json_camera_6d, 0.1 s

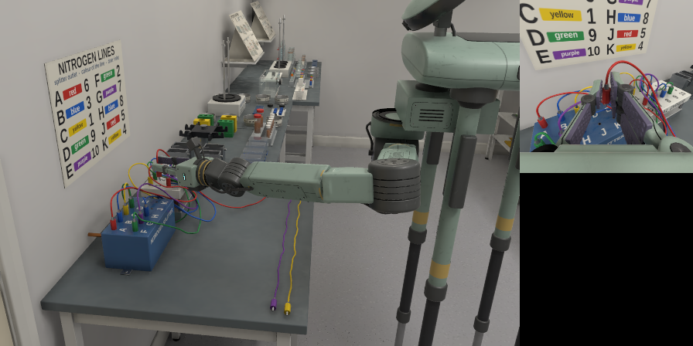R -254 -18 1230, -82 -11 56, 56 -31 77, 12. Base. Camera 1443, 1 -92 -38
{"arm": {"position": [-0.254, -0.018, 1.230], "rotation": [-0.085, -0.946, -0.314, 0.563, -0.306, 0.767], "gripper": 0.012}, "base": [0.000, 0.000, 0.000]}

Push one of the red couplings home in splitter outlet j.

{"arm": {"position": [-0.272, -0.008, 1.238], "rotation": [-0.035, -0.929, -0.368, 0.389, -0.352, 0.851], "gripper": 0.000}, "base": [0.000, 0.000, 0.000]}
